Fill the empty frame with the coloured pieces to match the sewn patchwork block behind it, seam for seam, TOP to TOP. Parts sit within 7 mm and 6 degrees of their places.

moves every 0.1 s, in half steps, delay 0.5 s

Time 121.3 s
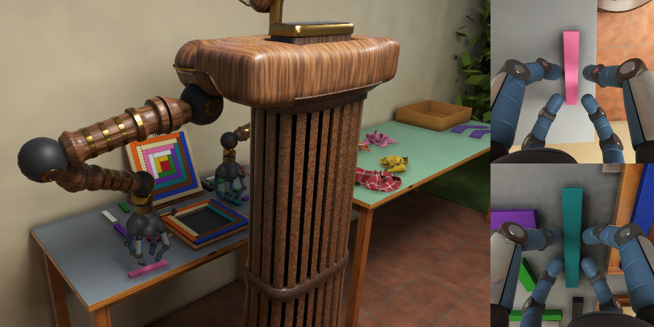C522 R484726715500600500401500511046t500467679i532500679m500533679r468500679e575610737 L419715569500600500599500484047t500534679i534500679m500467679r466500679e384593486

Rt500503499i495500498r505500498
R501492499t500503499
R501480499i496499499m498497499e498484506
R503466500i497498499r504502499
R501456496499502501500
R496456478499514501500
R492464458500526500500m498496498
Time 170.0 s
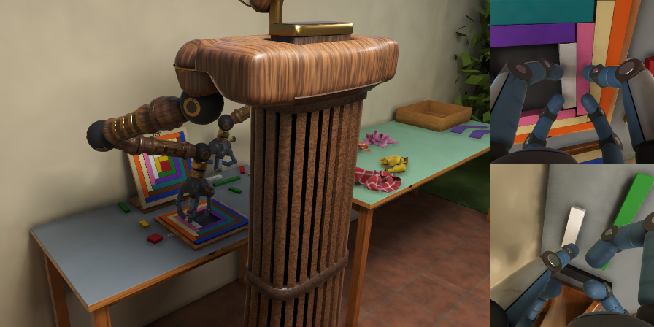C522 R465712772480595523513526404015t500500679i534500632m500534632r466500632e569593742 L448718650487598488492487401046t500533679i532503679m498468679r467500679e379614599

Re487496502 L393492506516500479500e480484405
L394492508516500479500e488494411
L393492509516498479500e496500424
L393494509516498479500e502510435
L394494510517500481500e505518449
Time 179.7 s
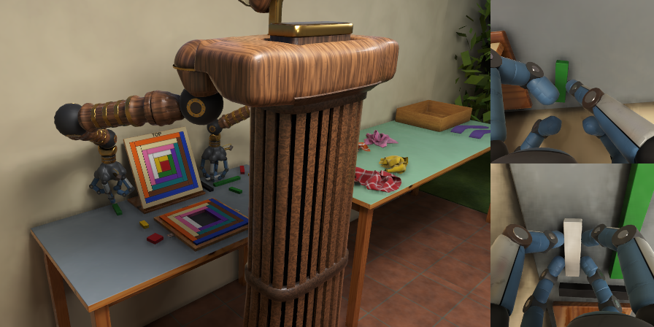C522 R461726777497600504490503401037t500472678i529501678m501529678r472500678e548605739 L357711673500600500484500401015t500500679i534500632m500466632r466500632e365595578

Lt500586494i568500530m500432530r432500530
Lt500555490
Lt500530490i525500499m500476499r475500499
Lt500511495m500493498
Lr498500499
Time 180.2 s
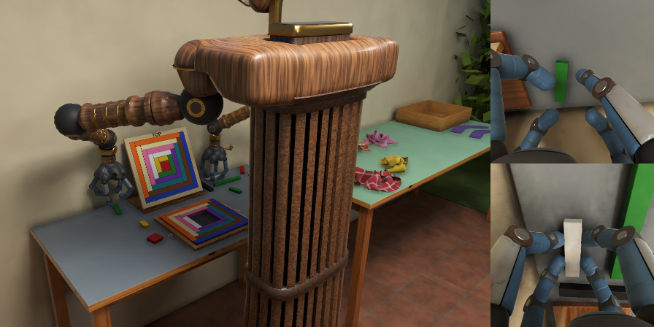C522 R461726777497600504490503401035t500473678i528501678m501528678r473499678e548605739 L357711673500600500484500401063t500535690i547500660m500452660r452500660e365595578

Ri496497499m498496499r503503499
hold
R501496499 Lt500492500i496500500m500504500r504500500
R501490499 L503498500t500487500i490500500m500509500r509500500
R501478499 L503500500500502500500t500489500i489500500m500512500r512500500
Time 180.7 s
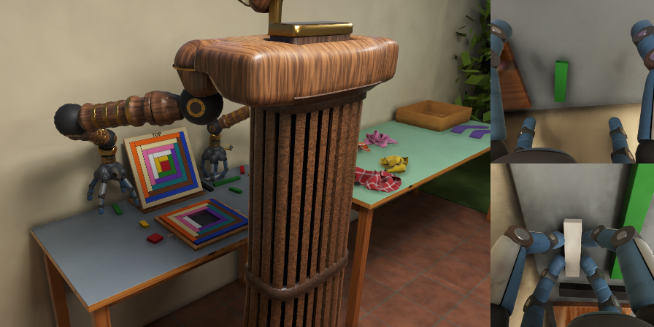C522 R461726777497600504490503401035t500473678i528501678m501528678r473499678e548605739 L357711673500600500484500401195t500609679i610500679m500391679r390500679e365595578

R501462499 L501500501t500492500i490500500m500511500r511500500
R506452490 L501500501t500495500i490500500m500511500r511500500
R525452469e533464511 L503498503t500496500i490500500m500511500r511500500
R548460446e550462513 L503500503500502500500t500495500i490500500m500511500r511500500
R562474430e566474507 L503500503t500494500i490500500m500511500r511500500
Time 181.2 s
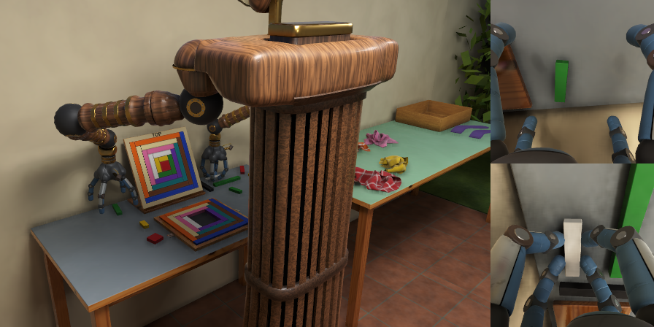C522 R461725777497600504490503401035t500473678i528501678m501528678r473500678e549605739 L357711673500600500483500401182t500599679i602500680m500397679r398500679e365595578

R567490415e564484503 L502500504t500493500i490500500m500511500r511500500
R560498406e552486501 L500500506500502500500t500492500i490500500m500511500r511500500
R545500398 L500500506t500492500i489500500m500512500r512500500
R523502392499498499500 L500502503500502500500t500491500i489500500m500512500r512500500
R504504391i496496498m497496498 L500502503t500491500i489500500m500512500r512500500
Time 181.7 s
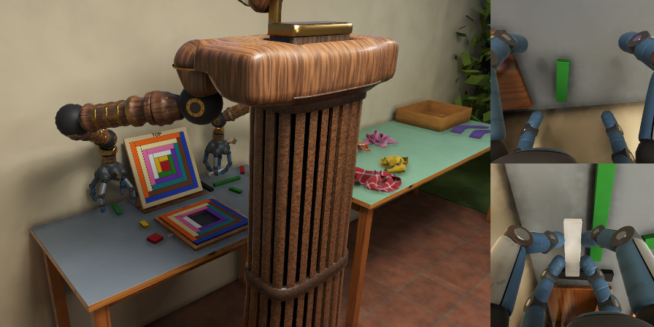C522 R468714769497600505490504401035t500473678i528501678m501528678r473500678e558595742 L357712674500600500482500402156t500590679i587500679m500415679r415500679e365595579

R486504389 L500502506500502500500t500491500i488500500m500512500r512500500
R475504390e457518500 L500500506t500491500i488500500m500512500r512500500
R468504391499498499500 L500502506501502501500t500489500i488500500m500512500r512500500
R467502393 L500502506501502501500t500488500i487500500m500513500r513500500
R465502392 L503502505500502500500t500488500i487500500m500513500r513500500
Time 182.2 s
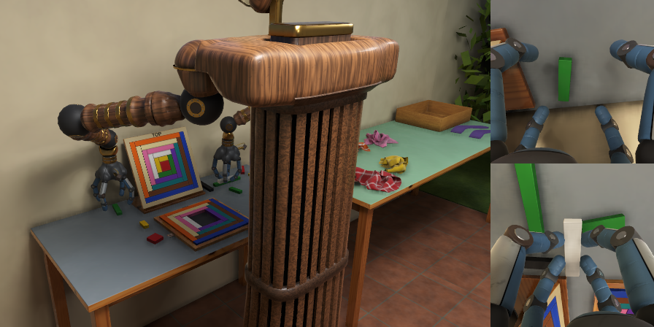C522 R479714742496600505491504401035t500473678i528501678m501528678r473500678e573592742 L357713675500600500480500402125t500577679i571500679m500432679r433500679e366596581

R467504393 L502500507500502500500t500487500i487500500m500513500r513500500
R467504393499498501500 L502502507500504500500t500487500i486500500m500513500r513500500
R467504393e430530486 L502502507t500487499i487500499m500506499r506500499
R468502394e421530481 L502502507500502500500t500487499i493500499m500506499r506500499
R467502396500498500500e423538475 L502502507500502500500t500488500i495500500m500503500
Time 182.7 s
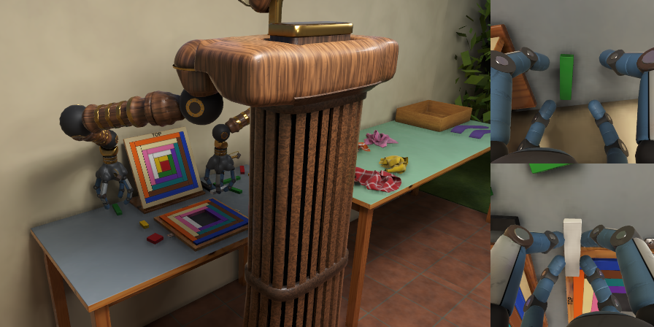C522 R472715713497600504491504400035t500473678i528500678m501527678r473499678e564597741 L357714678500600500479500402090t500561679i553500679m500451679r451500679e367597583

R468504394e425542470 L502502507500504500500t500499499i495500498m500506498r506500498
R472504402 L502502510t500501500i499500500m500500501r500500501
R479502425 L502502510501502501500t500499500i499500500m501500500r499500501
R486500450 L503500508501502501500t500494499i496500499m500504499r503500499
R494500476 Lt500494499i494500498r505500498
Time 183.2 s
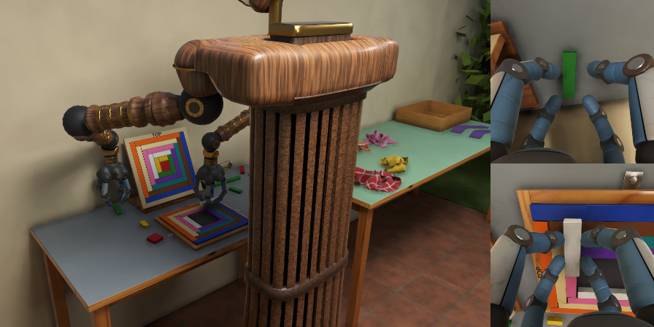C522 R462717685497600504492504400035t500473678i528500678m501527678r473499678e546606738 L357714680500600500476500403056t500540679i536500679m500464679r465500679e368598586

Lt500499500i501500500m500499500r499500500
Li501500500m499500500r501500500
Lt500500501i504500501m500497501r497500501
Lm500498501r498500501
Li502500501
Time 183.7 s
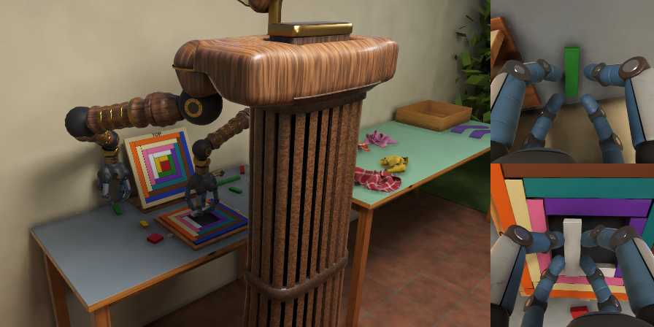C522 R456718664497600504493504400035t500473678i528500678m501527678r473499678e530615731 L357716682500600500474500404047t500535678i531500678m500468678r468500678e369599588

R500504497505500494500 L501504499
R498512496512500487500 L501512499
R498516496512500484500 L501516499
R498514496511500488500 L501516499
R498510496505500494500 L503516500500502500500e509510516
R497506495m497497499r502503499 L506516500
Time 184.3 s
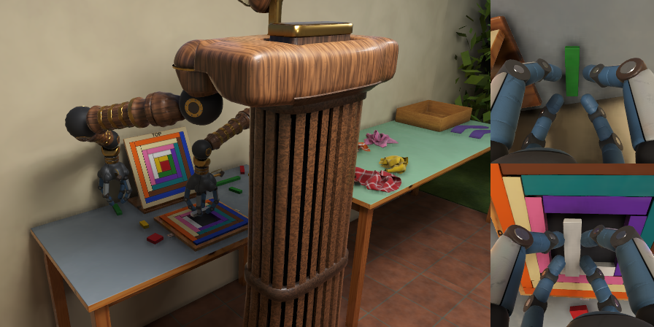C522 R456718664496600504493504400035t500473678i528500678m501527678r473499678e529615731 L357715682500600500474500403047t500534679i533500678m500467679r467500679e369599588

R498506496497500503500t500502499i498499499m499499499r501501499 L504512501
R501510499494500510500t500499500i500501500m500501500r499500500 L504510501
R504514501490500515500i501500500r499500500 L503508500
R507514504485500516500t500498500i502500500m499502500r498500500 L501508499
R507508504489500512500t500498500i502499500m499503500r497501500 L501506499
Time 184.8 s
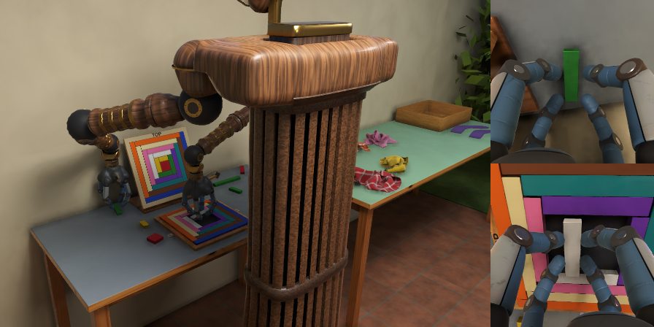C522 R455721664507599512494513401035t500473678i528500678m501527678r473499678e518616726 L357720682500600500473500404047t500533679i534500679m500467679r467500679e370602590

R507500504t500497500i503499500m499503500r497501500 L503506500
R506494500506500505500 L504506498
R505488497516500512500i503500500m500501500r499500500 L503506497
R503486497521500516500t500499500i501500500r499500500 L501504499
R497488503521500516500m500501501 L501504499
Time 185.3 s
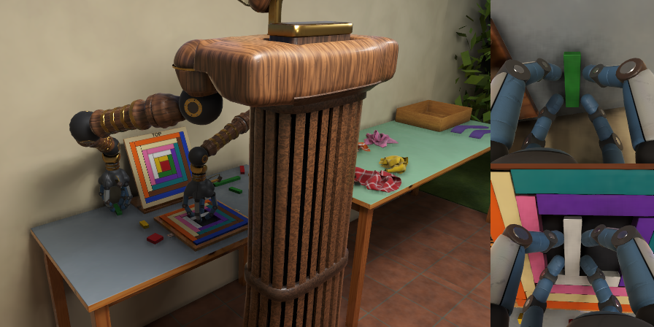C522 R455725663499600505493505400038t500471679i530501678m501529678r471499678e526619728 L357724682500600500473500404047t500533679i534500679m500467679r467500679e371604591

R488494516513500512500r498500501
R476498527506500505500i500500501m500501501e492488503 L503500500t500499500i499500500m500501500r501500500
R476498530e492484506 L503502500t500495500i495500500m500505500r505500500
R484498521e496488504
R492498512 L501502499t500495500i495500500m500505500r505500500
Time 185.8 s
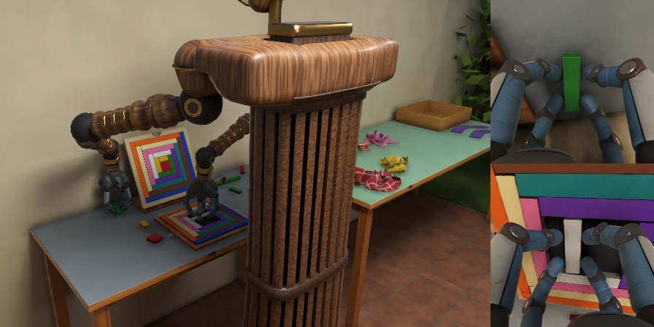C522 R455723664489599513492512401044t500468679i533500678m500531678r469500678e528619728 L357726682500600500473500404047t500533679i534500679m500467679r467500679e372605591

Lt500498499i497500498m500503498r503500498
Rm499500499 L503502497t500497498i495500497m500505497r505500497
Ri499499499m498500499
Li496501499m499504499r504499499
R504496498 L503494500
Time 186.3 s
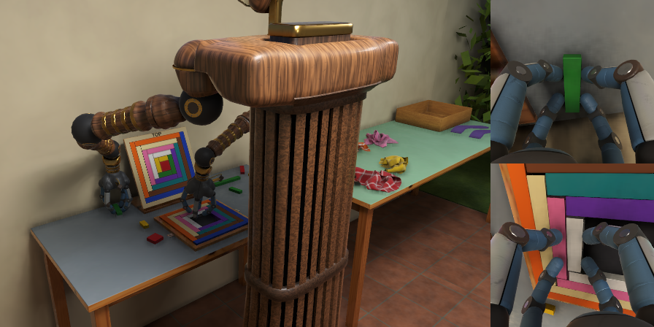C522 R450722670484597519492518402046t500467679i533500679m501533679r467500679e527617729 L357726683500600500473500404040t500530679i530500679m500470679r470500679e372606591

R508490494499500499500t500499500 L503484500i497502499
R508476494491500492500i499498499 L501468499
R507460495485500487500i500499500 L503456497e491474498
R515466516485510490500i501500500 L511452478500498500500
R531484546490522496500 L524454449
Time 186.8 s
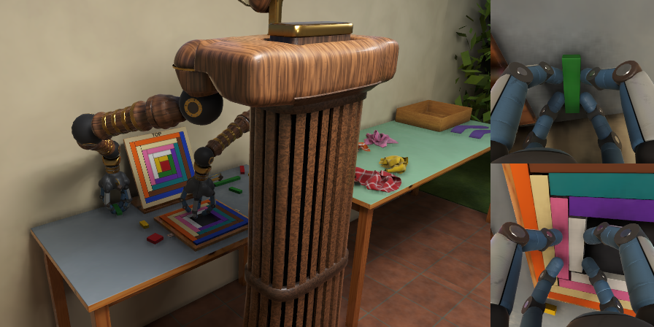C522 R450722670485597519492517402047t500467679i534501679m501534679r467500679e526617729 L357727682500600500473500404035t500527677i528499677m501473677r472501677e372606591

R541496566493530502500 L532468422500496500500e472472429
R542498567494534500500m501500500 L540482404e474474421
R539498564494536500500 L551494401499496499500e481486422
R536498562496536502500 L564498407499496499500i497503499m498503499r503497499e487494430
R535500560497534500500 L579502426499496499500e493498451
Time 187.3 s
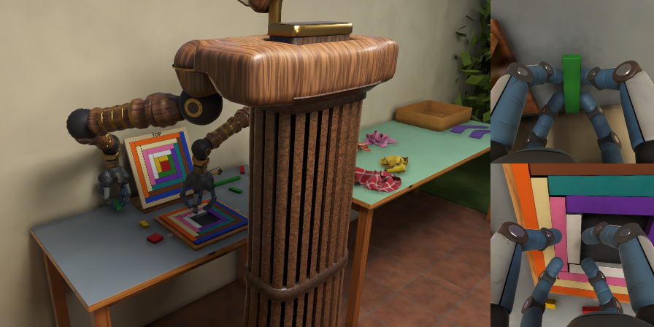C522 R452716671492599511490510401048t500466679i533499678m499534678r467500679e529613731 L358719681500600500474500404035t500528678i528499678m501473678r473501678e369600588

R535500557496534499500 L595502451499494499500e497500479
R533498556496536499500 L608502475497494497500
R532498555497536500500 L613504496497496497500
R532500555497534500500 L615504509499496499500
R533500553496534499500e547500499 L614502513500494500500m497503498r503498498e513526549
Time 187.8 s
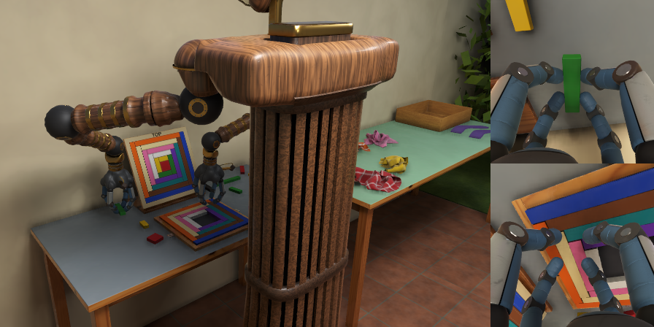C522 R462715688493600507459504409048t500466679i534500678m500534678r467500679e551613736 L370714657499600501477500403035t500528678i528499678m501473678r473501678e362593565

R533498553496534499500e542498498 L613504512500494497500e514528553
R532496555497534500500e542500495 L611504510500496497500e519532554
R533498553499534499500 L613502512499496499500e522536557
R534498555499536499500 L613502512500496500500e526538561
R535498557499536499500 L613504512500496500500e531542562
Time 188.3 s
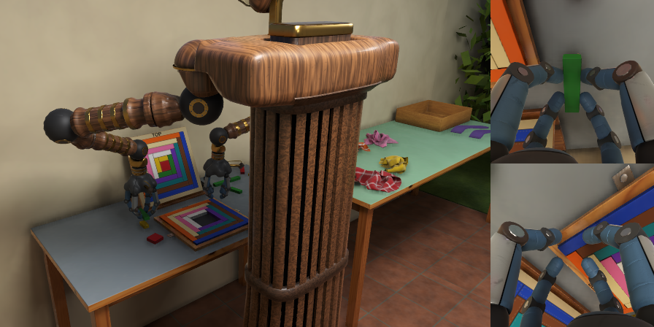C522 R471715703496600505432501427048t500466679i534500678m500534678r467500679e567614736 L398715651500600500482500402035t500528678i528500678m501473678r473500678e363596566

R533498559496534499500 L611502511501496499500e535542563
R536498562496534499500 L611502511501496499500e539540567
R539498564499534499500 L608504511501496499500e545542567
R535498557500528497500 L591502509500496500500e540536557
R527498545500522497500 L567500506e532526542
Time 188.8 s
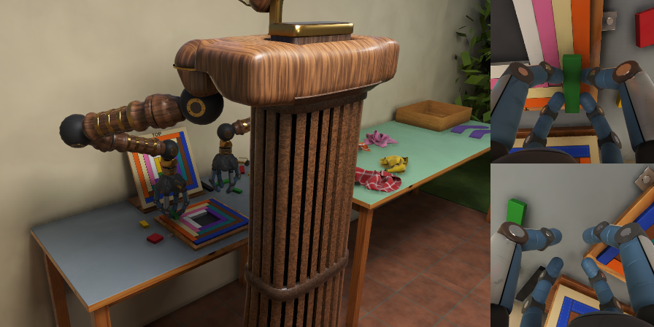C522 R480715719498600503412499453048t500466679i534500678m500534678r467500679e580614735 L429716655500600500487500401035t500528678i528500678m501473678r473500677e368605580

R514498526500512500500 L537500501e518514522
R505498507500504500500 L513500498
hold
hold
hold
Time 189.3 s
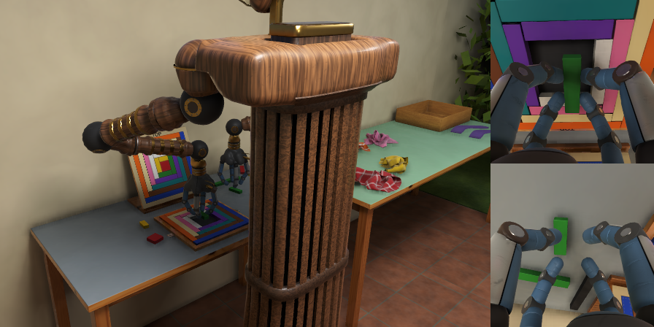C522 R490715736500600500402500483048t500466679i534500678m500534678r467500679e590615732 L457717658500600500491500400035t500528678i528500678m501473678r473500677e379616598

hold
R500506497 L497506500492498491500
R500514497 L495514503485498484500
R497518497 L495516503486498485500
R499516499 L497514500490498491500
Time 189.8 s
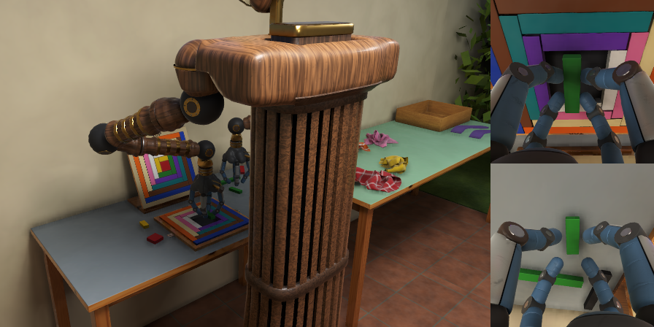C522 R492715739500600500401500489048t500466679i534500678m500534678r467500679e591615732 L462718659500600500491500400035t500528678i528500678m501473678r473500677e381617600

R501514499 L496510502
R503514497 L496506504i498503499m497502499r502498499
R500512497 L497508500506500505500t500499500i499501500m499501500r501499500
R500510497 L500510497510500509500t500501500i501500500m500499500r499500500
R500508497 L502514494513500512500t500501500i501500500e502500504
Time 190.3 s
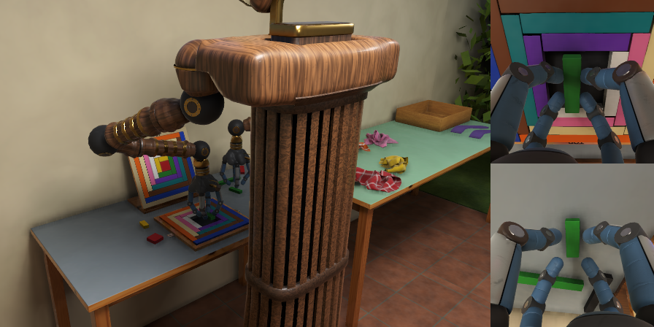C522 R491718739500600499401500488048t500466679i534500678m500534678r467500679e591616731 L462720659509599492492492401035t500528678i528500678m501473678r473500677e381619599

R500508497 L504514493515500513500t500502500i502500500m500498500r498500500
R500508497 L507506493512500508500
R500506497 L504498493m499498500r498499500
R500504497 L498490493511500491500
R500504497 L497486495517500481500t500501500i501500500m499498500r498500500
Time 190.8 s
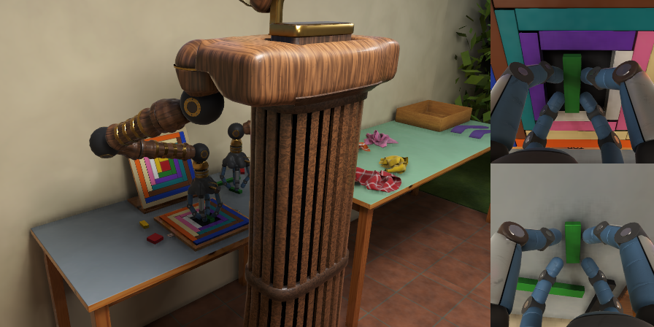C522 R492722739500600500401500488048t500466679i534500678m500534678r467500679e590618731 L461723660507599493492493401037t500529678i529500678m501472678r472501678e382620599

R500504497 L498486496521500476500t500502500i502500500m500498501r498500501
R500502497 L506490502520500478500m500498501r498500501
R500502497 L521494516512500487500t500502501e497512479
R501502499t500503500i498500500m500498500r503500500 L533498526505500494500e513510522
R501504501t500505500i496500500m500496500r505500500 L531498525e516508530
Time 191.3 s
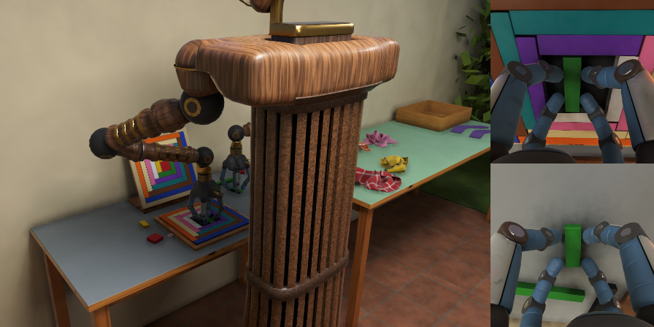C522 R492724739500600499401500488048t500466679i534500678m500534678r467500679e590620730 L462724659504600503493503400041t500530678i531500678m501470678r470500678e381621596

Rr506500499 L519498514e511506521
R500500497t500504500i496500500m500496500 L510498504e506504511
Rt500501500i499500500m500499500 Lr500498500e503502503
Rt500503499i495500498m500495498r506500498
Rt500503498 Lt500498499
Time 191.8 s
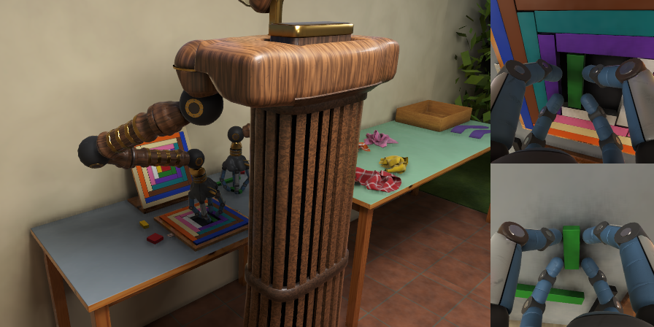C522 R491725739500600500401500488047t500467679i534500678m500533678r467500679e590620730 L466722663519597516494517402046t500533679i532500678m500468679r468500679e378624586

R501498499t500504498i494500498m499494498r506501498 L501500499500500500500r501497500
R501490499 L498494496499500501500
R500478497i496498499 L495486493497500503500i501500500m500499500
R500464497i496498498m498496498 L494472492491500510500
R498456493500498500500r504503498e501476511 L490460491487500515500t500501500
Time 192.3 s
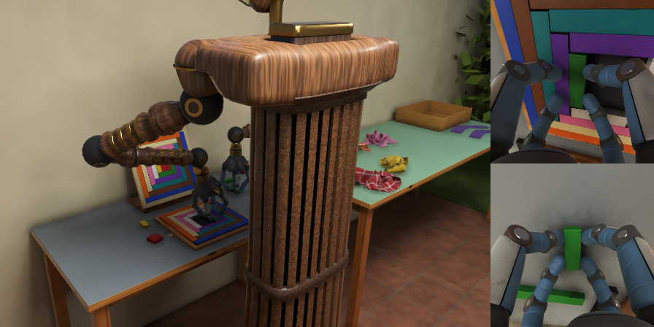C522 R491726739500600500401500488038t500472679i530500679m501530679r473499678e589621730 L468722665519597516494517402047t500534679i533500678m500468679r466502679e379625589

R490456469500488500500i496497498e491476513 L461470490491502513500r500501499
R480462445500476500500e480480514 L427488483495502509500
R470474425501470499500 L404498476496502504500r499501500
R468488415501466499500 L397498475497502503500
R470498417500464500500 L397500475496502504500e467458452
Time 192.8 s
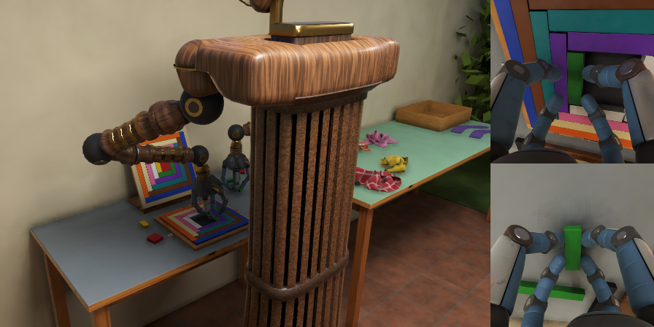C522 R492722739500600500401500488036t500473678i528501678m501528678r475499678e590619730 L467719664515598513493514401046t500533679i533500678m500467679r466499679e379622592

R473502422500464500500 L398500476495502506500
R474502426499464499500 L400498478495504506500
R474502426497466500500 L400496478496504504500
R476502428499466501500e449500506 L398498476496502504500e481462459
R476502428500464500500i496496499m497496499r503504499 L399498475496502504500e484462467
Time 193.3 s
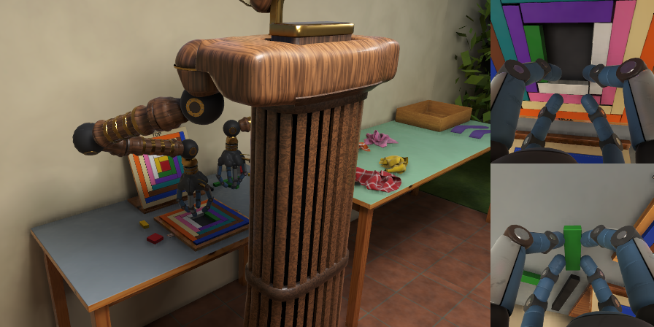C522 R486714725500600501406500467036t500473678i528501678m501528678r475499678e585614734 L448715660508599507491508401047t500534679i533500678m500467679r466500679e372612585

R475500429500464500500 L401498476496502504500e487468467
R475502429500466500500 L404498479498502506500e490474469
R475502432500466500500 L424498483e493480478
R476502431497464500500 L450498487497502503500
R476500428497464500500 L477498493
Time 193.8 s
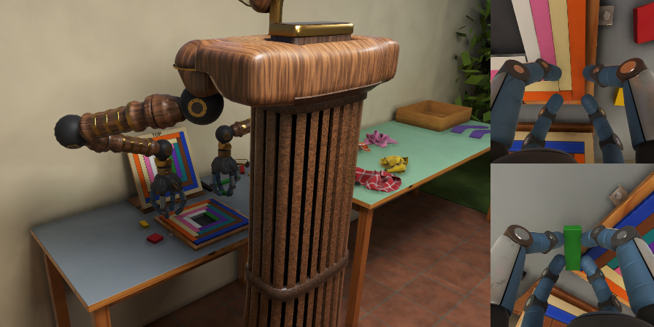C522 R479715705500600500422500438036t500473678i528500678m501528678r475499678e574615735 L420715654504600503488503401047t500534679i533500678m500467679r466500679e365602572

R476502428500466500500m496496498
R476502425500466500500
R474502421499464501500
R470502417499464501500
R470502417500468500500
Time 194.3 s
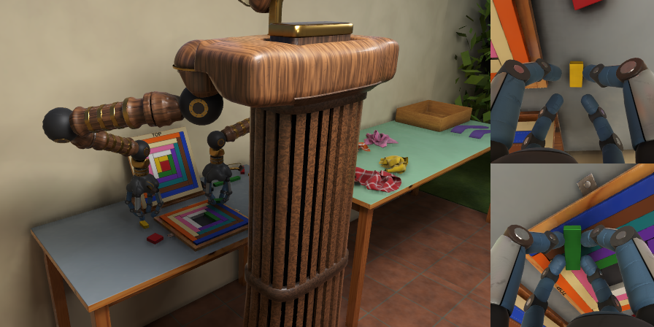C522 R471716686501600500447500415036t500473678i528500678m501528678r474499678e557616736 L397715649501600500486500401047t500534679i533500678m500467679r466500679e362594564

R476502433500476500500
R484502451499484501500e451500483
R493500475499492501500e477498493
R501498493
hold
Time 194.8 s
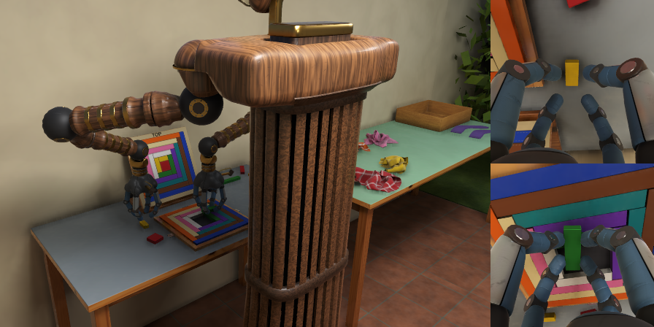C522 R464717665501600500478500402036t500473678i528500678m501528678r474499678e538618732 L396715648500600499486499401047t500534679i533500678m500467679r466500679e362594564

hold
hold
hold
R504506504489500512500
R507514507480500522500
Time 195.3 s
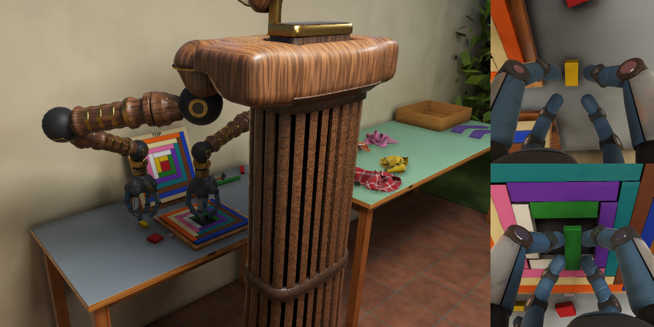C522 R459717654501600500492500400036t500473678i528500678m501528678r474499678e526619728 L396715648500600500486500401047t500534679i533500678m500467679r466500679e362594564

R510516506481500521500
R507512504487500515500
R506508502493500507500
R506506505499500501500t500502499i497497498
R504508501507500493500t500501500i499499500m499499500r501501500
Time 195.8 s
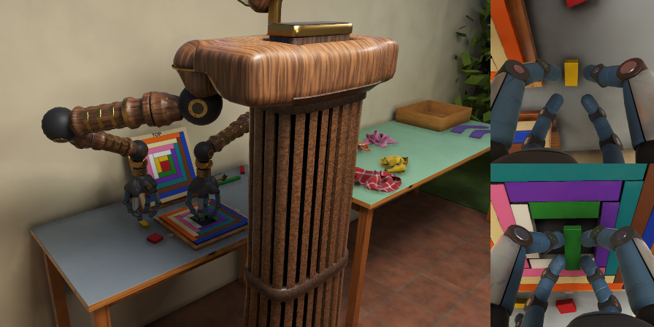C522 R459718654495600495492494401036t500473678i528500678m501528678r474499678e530620729 L396715648500600500486500401047t500534679i533500678m500467679r466500679e362594564

R500510497513500485500t500499500i501500500m500501500r499500500
R497514495517500481500t500498500i502499500m500501500r499500500
R495516493517500481500t500498500i502499500m500502500r498500500
R497508495511500488500t500497500i503499500m500502500r497500500
R498498496502500494500t500497500i503500500m500503500
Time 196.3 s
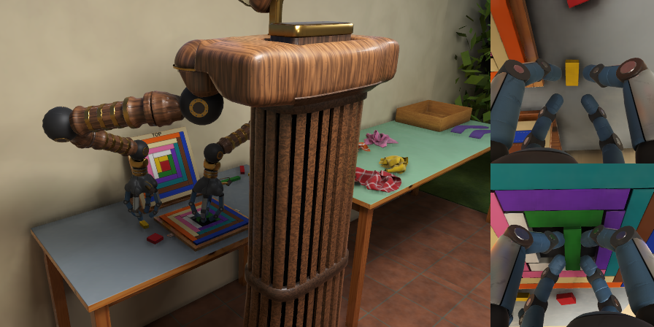C522 R461721656487598487493486401036t500473678i528501678m501528678r474499678e544623731 L396715648500600500486500401047t500534679i533500678m500467679r466500679e362594564

R499492501491500492500t500498500i502500500m500502500r497500500
R500488503482500484500t500499500m499501500r497501500
R503488500478500480500t500499500r497501500
R507490493476500482500i501500500m499501500
R519494479484500488500
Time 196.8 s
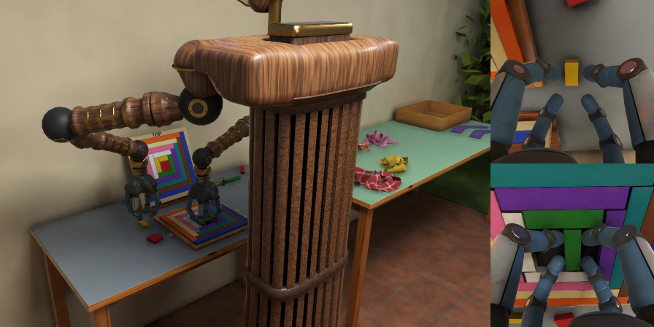C522 R460725655501600499492499400042t500469678i531500678m501531679r471499679e528623727 L396715648500600500486500401047t500534679i533500678m500467679r466500679e362594564

R527496470
R525498472e500502500
R519498482
R509500492
Rr500501500
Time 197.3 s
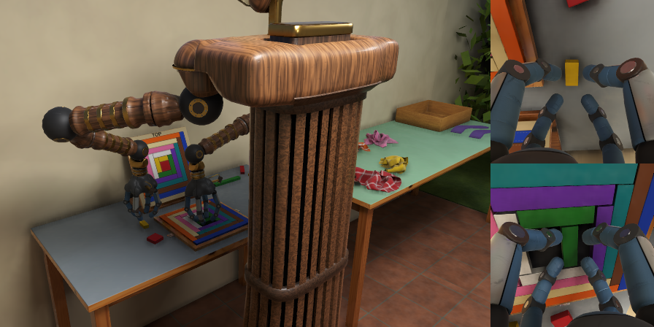C522 R461722653516597482490484402046t500467678i533500678m500533679r467500679e528622727 L396715648500600500486500401047t500534679i533500678m500467679r466500679e362594564

hold
hold
R501494501501500501500t500500501
R499486504504500504500r500502500
R498472506510500509500r500501500
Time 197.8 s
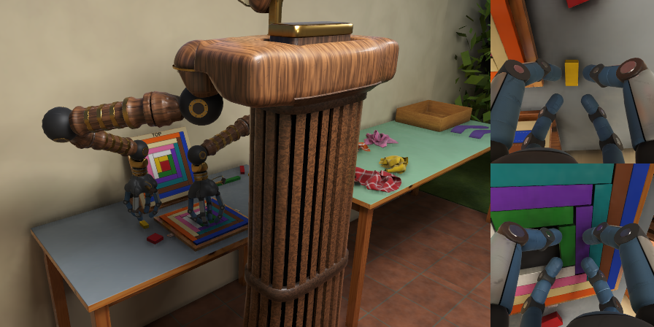C522 R465722648516597482490483402047t500467679i533500678m500533679r466499679e529623727 L396715648500600500486500401047t500534679i533500678m500467679r466500679e362594564

R502462510515500513500
R514472539512500511500
R527490572r500499500
R535498593501500501500
R540498600e573458533
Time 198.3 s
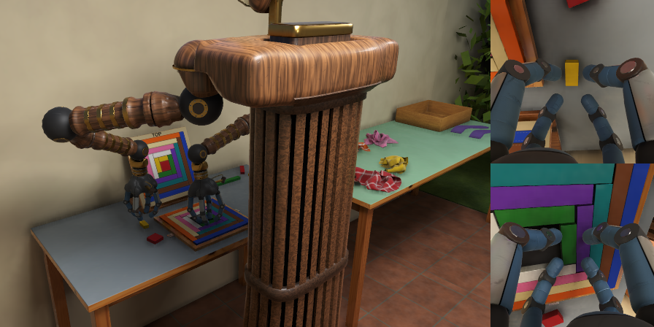C522 R464720649514598484491485402047t500467679i533500678m500533679r466501679e529622727 L396715648500600500486500401047t500534679i533500678m500467679r466500679e362594564

R540498600501498501500
R537498600 L501498499
R537498600501500501500
R538498598503500503500
R538500598504498501500
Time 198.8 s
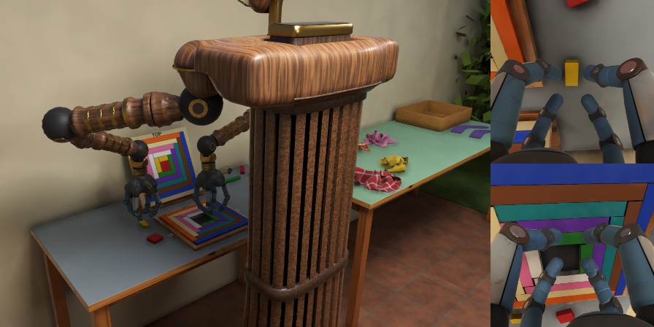C522 R469715666508599491492492401047t500467679i533500678m500533679r466500679e539615733 L396715648500600500486500401047t500534679i533500678m500467679r466500679e362594564

R537500600e553464510
R537498600503498503500e553464507
R537496600
R537498597
R536498598503500503500
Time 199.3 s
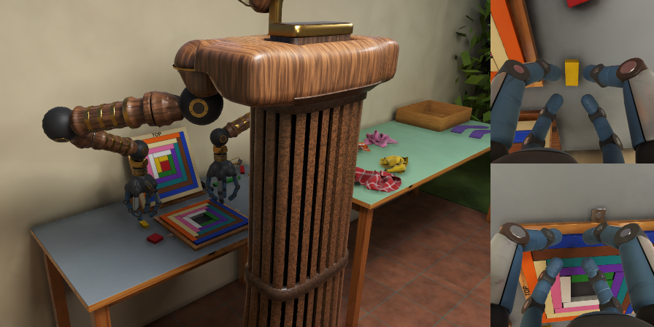C522 R479715693506600493493493400047t500467679i533500678m500533679r466500679e560605740 L396715648500600500486500401047t500534679i533500678m500467679r466500679e362594564

R538498598504498501500
R538498598504498501500e531482498
R536498599503498503500e528482498
R536498599503500503500e524488497
R537496597503500503500e522494496
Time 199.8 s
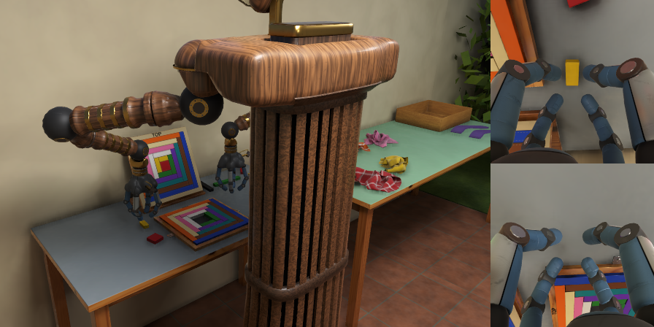C522 R489715721505600494494494400047t500467679i533500678m500533679r466500679e575596741 L396715649500600500486500401047t500534679i533500678m500467679r466500679e362594564

R538496598504498501500e517498496
R536498599504498501500e514500496
R534498597503500503500e507500498
R537498597504500501500
R538496598504498501500
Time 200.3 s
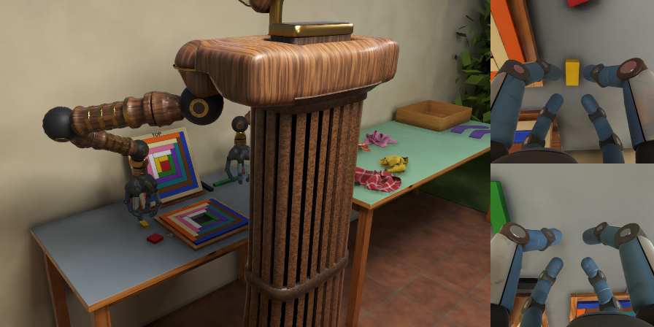C522 R499715748503600496496496400047t500467679i533500678m500533679r466500679e586591740 L396715649500600499486499401047t500534679i533500678m500467679r466500679e362594564

R535496596
R534496592504500501500e486514501
R525498571e482510502
R517498547e482510502
R508498521e489508501
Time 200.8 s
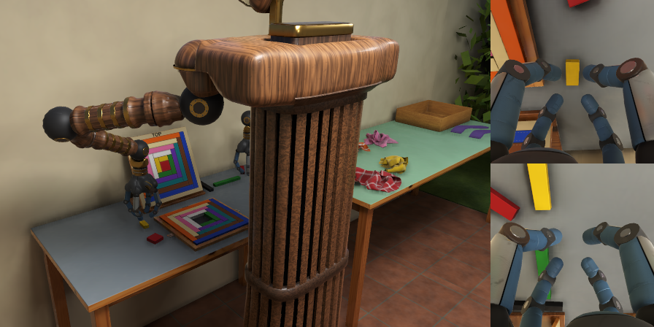C522 R509715776501600498497498400047t500467679i533500678m500533679r466500679e590591739 L396715649500600499486499401047t500534679i533500678m500467679r466500679e362594564

Re492504500
hold
hold
R500498497
hold
